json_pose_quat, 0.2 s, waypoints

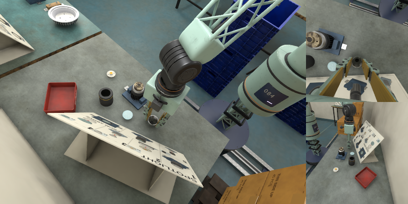R 748 -358 46, 0 0 -100, -16 99 0, 44. Base. Camera 1057 -246 678, -49 -23 -84, -66 73 19
{"arm": {"position": [0.748, -0.358, 0.046], "rotation": [0.001, -0.081, 0.997, 0.000], "gripper": 0.044}, "base": [0.000, 0.000, 0.000]}

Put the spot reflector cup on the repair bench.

{"arm": {"rotation": [0.000, -0.084, 0.997, 0.001], "gripper": 0.061}}
